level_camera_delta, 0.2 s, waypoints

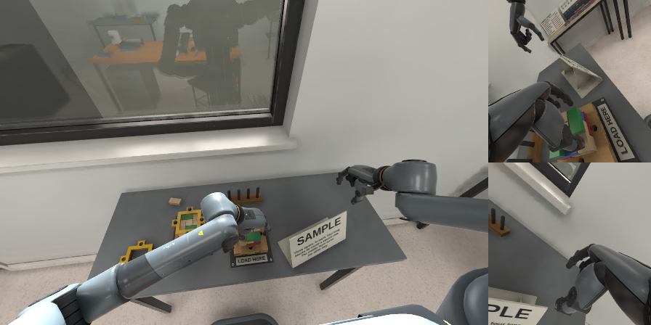R 349 522 368, -1 100 0, -13 0 99, 41, tips 17 7 124, 27 85 125, 6 44 75, -13 40 66. L 33 632 267, 0 100 1, -95 0 -32, 42, tips 17 -6 124, 27 -85 125, 6 -44 67, -13 -41 60. Base. Camera 1517, 0 72 69, 100 0 0

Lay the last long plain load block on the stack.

R500500500500500500499t501500500i500500500m500500500r500500499 L498483500500500500514t500509500i501490500m500500505r500501506 B500500500
